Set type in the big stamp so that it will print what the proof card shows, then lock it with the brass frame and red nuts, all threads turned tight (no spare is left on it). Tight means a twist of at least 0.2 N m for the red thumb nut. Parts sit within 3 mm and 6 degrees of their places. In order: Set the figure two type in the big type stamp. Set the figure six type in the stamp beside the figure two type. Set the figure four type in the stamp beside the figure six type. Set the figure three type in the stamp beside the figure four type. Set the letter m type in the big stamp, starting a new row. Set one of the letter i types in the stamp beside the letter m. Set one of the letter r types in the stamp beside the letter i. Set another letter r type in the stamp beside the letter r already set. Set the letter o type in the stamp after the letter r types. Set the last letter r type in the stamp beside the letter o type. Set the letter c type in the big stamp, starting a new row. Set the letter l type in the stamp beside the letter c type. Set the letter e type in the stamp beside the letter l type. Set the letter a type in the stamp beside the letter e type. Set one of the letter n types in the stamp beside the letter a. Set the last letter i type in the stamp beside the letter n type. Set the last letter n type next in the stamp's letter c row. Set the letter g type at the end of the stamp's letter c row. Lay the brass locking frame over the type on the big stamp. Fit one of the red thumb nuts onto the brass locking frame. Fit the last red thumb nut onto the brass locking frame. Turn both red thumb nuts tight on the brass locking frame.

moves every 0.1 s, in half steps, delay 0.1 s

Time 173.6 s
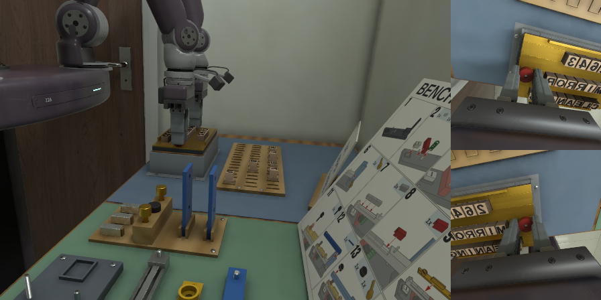C517 R479552428500600499490499401024e446439404 L486553471501600500489500401025e459431469

R498498498500550500500 L498498498500550500500
R498498498500594498500 L498498500500592500500
R498498498500614498500 L498498500500612498500
R498498498500616498500 L498498498500616498500
R498498498500616496500 L498498498500616500500
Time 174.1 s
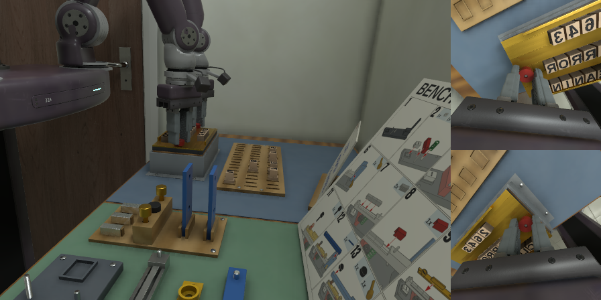C517 R479552428500600498420499440024e446439404 L486553471501600499420500440025e459431469

R498498498500616496500 L498498498502618500500
R498498498502618498500 L498498498500618498500
R500498498502616498500 L498498498500616498500
R500498500500616496500 L498498498500616498500
R500498498500616496500 L498498498500616500500
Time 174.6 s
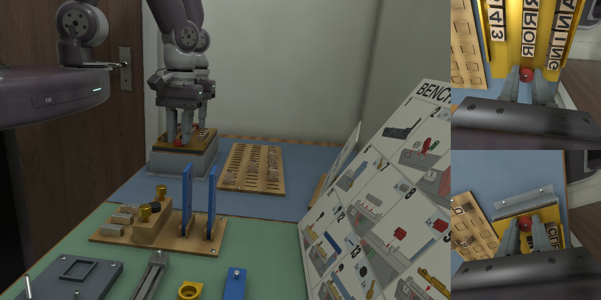C517 R479552428500600498411501545024e445439404 L486553471501600500411501546025e459431469

R500500498500618498500 L498498498500616500500
R500500498500618498500 L498498498500616500500
R500500498500616498500 L498498498500616500500
R500500498500618496500 L496498499500618498500
R500500498500618496500 L496498499500618498500
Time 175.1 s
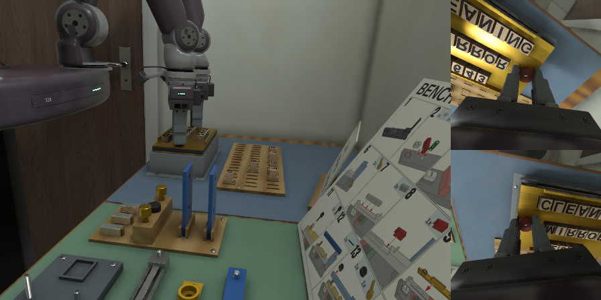C517 R479552428500600498502502600024e445439404 L487553471501600500501500600025e458432469

R500500498500616496500 L496498500500618500500
R500500498501616496500 L498498500500616500500
R500500498501618496500 L498498500500616500500
R500498498500616498500 L498498500502616500500
R500498498500614498500 L498498500502616500500
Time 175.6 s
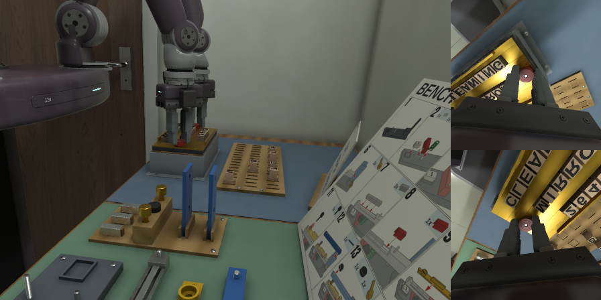C517 R479552428500600499591501542024e445440404 L486553471501600500591500542025e458432469

R500498498500618496500 L498498500500618498500
R500498498500618496500 L498498500500616498500
R500498498500616496500 L498498500502616498500
R500498498500608496500 L498498500502610498500
R500498498498568496500 L500498500500568498500
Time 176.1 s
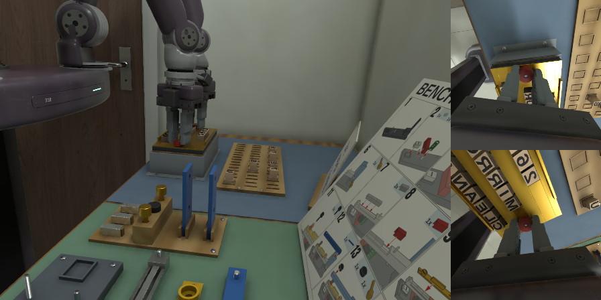C517 R479552428499600499579500439024e445440404 L486553471500600500579500438025e458432469

R498498498498522498500 L500498500500522498500
hold
hold
R498498498500500498510 L500498500500500500510
R498498498500500498509 L500498500500500500507
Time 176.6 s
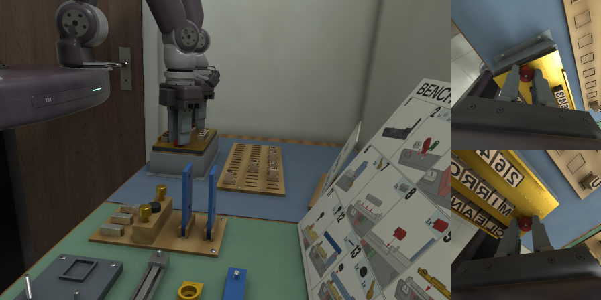C517 R479552428500600499572499431023e445440404 L486553471500600500572500430027e458432469

hold
hold
R498500496500474502500 L498498498500472498500
R498500496500426502500 L498498498500424500500
R500498498500394502500 L498498498500394500500
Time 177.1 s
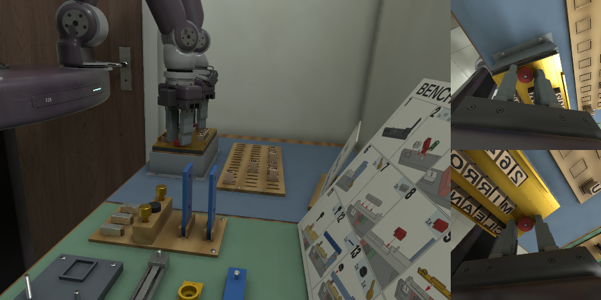C517 R479552428500600499588499452032e445440404 L486553471501600499588499452032e458432469

R498498500500384502500 L498498498500384500500
R498498500500382502500 L498498498500382500500
R498498498500384502500 L498498498500384502500
R498498498500382502500 L498498498500382502500
R498498498500382502500 L498498498500382500500
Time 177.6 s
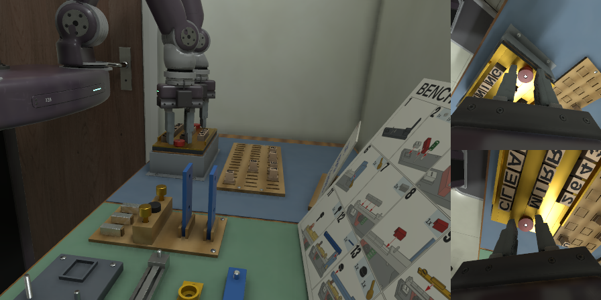C517 R479552428500600498582501557032e445440404 L486553471501600500582500557032e459432469

R498498498500382502500 L498498498500382500500
R498498498500382502500 L498498498500382500500
R500498498500384502500 L498498498500384500500
R500500498500384502500 L498498498500384500500
R498500498500384502500 L500498498500384502500
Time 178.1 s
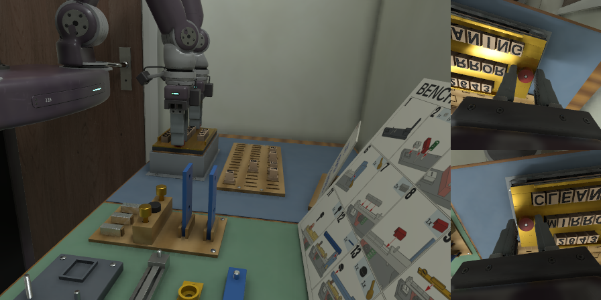C517 R480552428500600498483502599032e445440404 L486553471501600500483500599032e459432469

R498498498500384502500 L500498498500384502500
R498498498500382502500 L498498500500382500500
R498498498500384502500 L496498499500384500500
R498498498500382502500 L496498499500382500500
R498498498500384502500 L498498498500382500500
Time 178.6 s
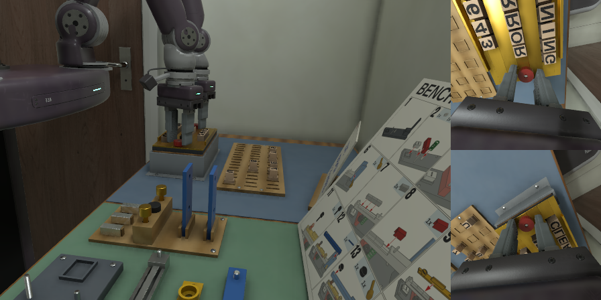C517 R479552428500600499404500528032e446439404 L486553471500600500404500528032e459432469

R498498498500384500500 L500498498500384500500
R498498498500382500500 L500498498500384500500
R498498498500384502500 L498498498500384500500
R498500498500382502500 L498498498500382500500
R498500498500384500500 L498498498500384500500
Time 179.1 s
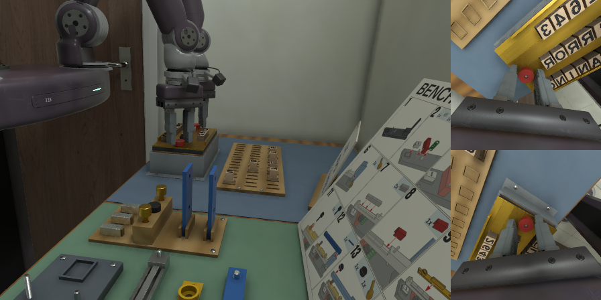C517 R480552428500600499432499426032e446439404 L486553471501600499432500427032e459431469

R498498498500384500500 L498498498502382500500
R498498498500410502492 L498498498502410500492
R498498498500456500500 L498498498500458500500
R498498498500490500492 L498498500500490500492
hold
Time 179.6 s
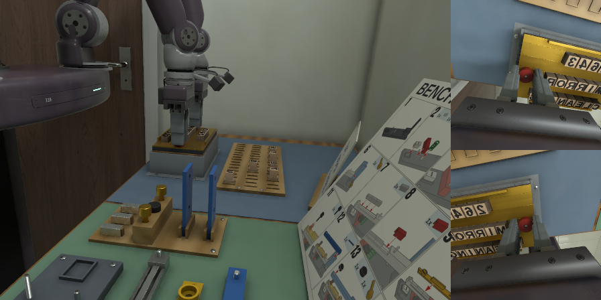C517 R480552428500600499490499401025e445439404 L486553471501600500489500401025e459431469

R498498498500528500492 L498498500500528500500
R498498498500574498500 L498498500500574500492
R498498498500606498500 L498498500500606500500
R498498498500614498500 L498498500500618498500
R498498498500616498500 L498498500500618498500
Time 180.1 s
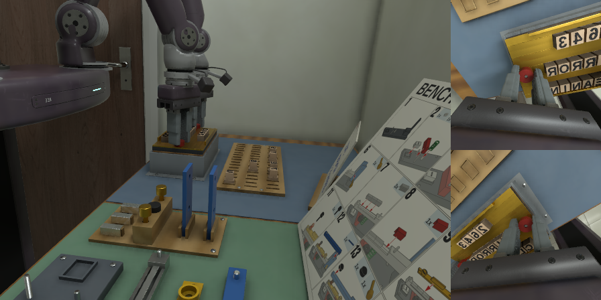C517 R479552428500600498427499432024e446440404 L486553471501600500428500431025e459431469

R498498498500616498500 L498498500500618500500
R498498500500616496500 L498498500502620500500
R498498500500616496500 L498498500500618498500
R498498500501616496500 L498498500500616498500
R500498500501616496500 L500498500500616498500
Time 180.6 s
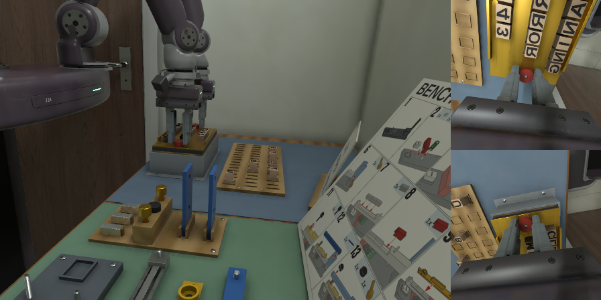C517 R479552428500600499407500535024e445440404 L486553471501600499406501535025e459432469

R500498498500616498500 L500498498500616498500
R500498498500618498500 L500498498500618498500
R500498498500616496500 L498498500500618498500
R500498498500618496500 L498498500500618498500
R500498498500616498500 L498498500500616498500
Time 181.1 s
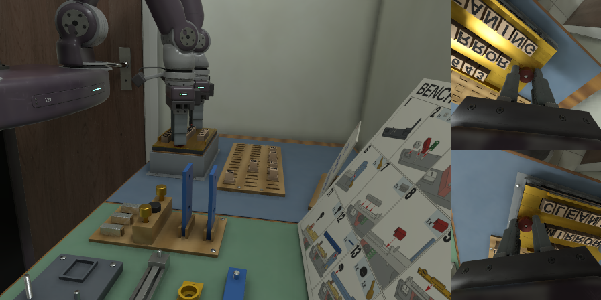C517 R479552428500600499491501600024e445440404 L486553471501600499491501600025e459432469

R500498498500616498500 L498498500500616498500
R500498498500616498500 L498498500502616498500
R500498496500618498500 L498498500502618500500
R500498496500616496500 L498498500502616500500
R500498496500616496500 L498498500502616498500
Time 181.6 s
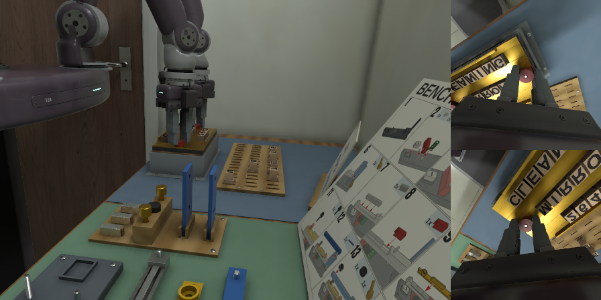C517 R479552428500600499586501552024e445440404 L486553471500600500586500552025e458432469

R500498496500616496500 L498498500500616498500
R500498496500616496500 L498498500500616498500
R500498496498616498500 L500498500502616498500
R500498496498616498500 L500498500502616498500
R498498496500590496500 L500498498502590498500
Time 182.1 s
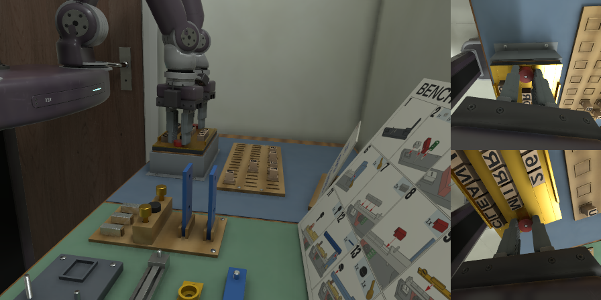C517 R479552428499600499584500446024e446440404 L486553471500600500584500446025e458432469

R498498496500542496500 L500498498500544498500
R498498496498510500500
hold
L498498500
R498498496500500498510 L498498500500500498510
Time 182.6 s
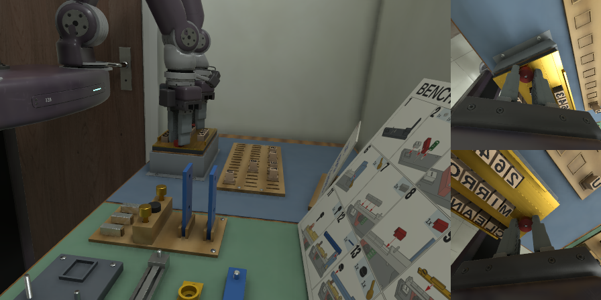C517 R479552428500600499572500431024e445440404 L486553471500600500572500431025e458432469

R498498496500500498508 L498498500500500498507
hold
L498498498500498500500
R498498500500472500500 L498498498500472500500
R498498498500426502500 L498498498500426500500
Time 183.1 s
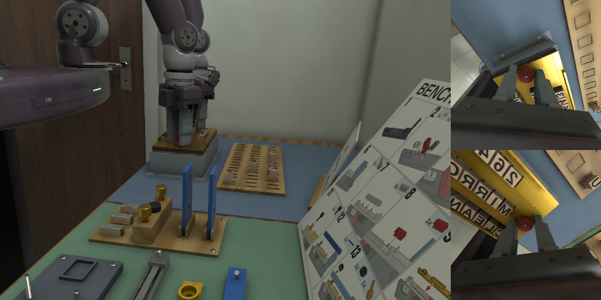C517 R479552428500600499578499437032e445440404 L486553471501600499578499437032e458432469

R498498498498394502500 L498498498500394500500
R500498498500384502500 L498498498500384500500
R498500498500384502500 L498498498500384502500
R498500498500384502500 L498498498500384502500
R498498498500384502500 L498498498500384500500
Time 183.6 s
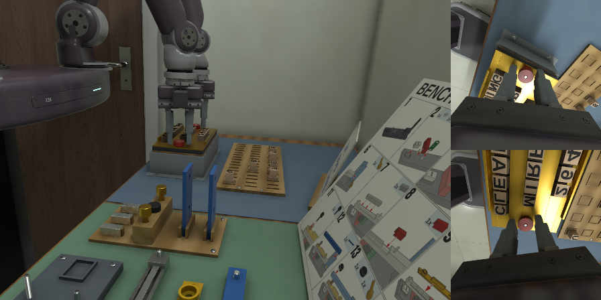C517 R479552428500600498592501538032e445440404 L486553471501600500592500538032e459432469

R498498498500384502500 L498498498500384500500
R498498498500386502500 L498498498500384500500
R498498498500382502500 L498498498500382502500
R498498498500384502500 L500498498500384502500
R500498500500382502500 L500498498500382500500
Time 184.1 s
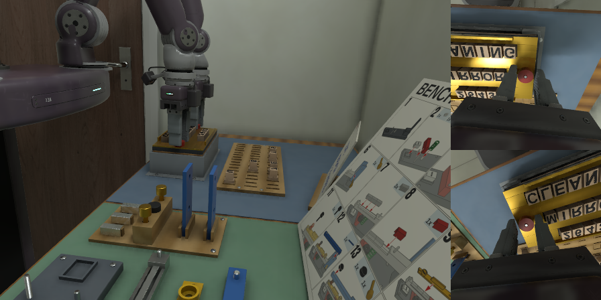C517 R479552428500600498506501600032e445440404 L486553471501600500506500600032e459432469

R498498500500382502500 L498498498500382500500
R498498498500384502500 L498498498500384500500
R498498498500384502500 L498498498500386500500
R498498498500384502500 L498498498500384500500
R498498498500386500500 L498498498500384500500
